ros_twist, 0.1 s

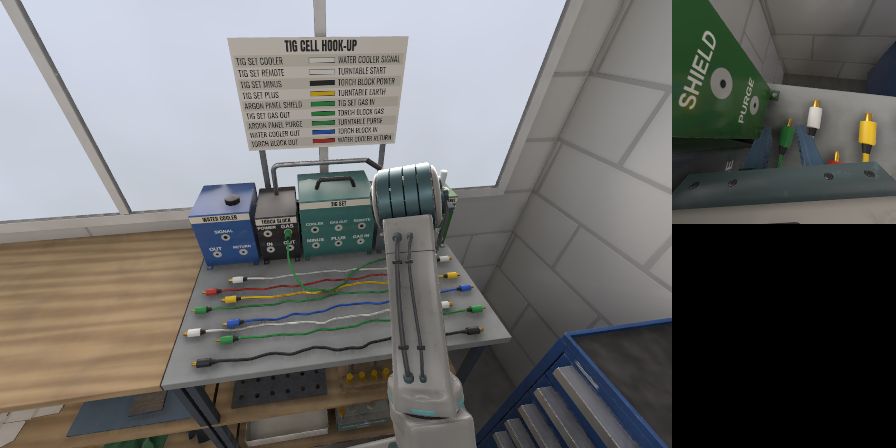R 639 -305 48, 23 -50 -84, -97 -22 -13, 31. Base. Head -11 37. Camera 9 134 654, 79 -15 -60, -18 -98 0

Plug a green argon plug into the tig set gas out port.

twist: {linear: {x: -0.005, y: 0.002, z: -0.060}, angular: {x: -0.04, y: 0.28, z: -0.17}}
gripper: {position: 0.031}
cmd_vel: {linear: {x: 0.000, y: 0.000}, angular: {z: 0.00}}
head: {pan: 0.00, tilt: 0.00}
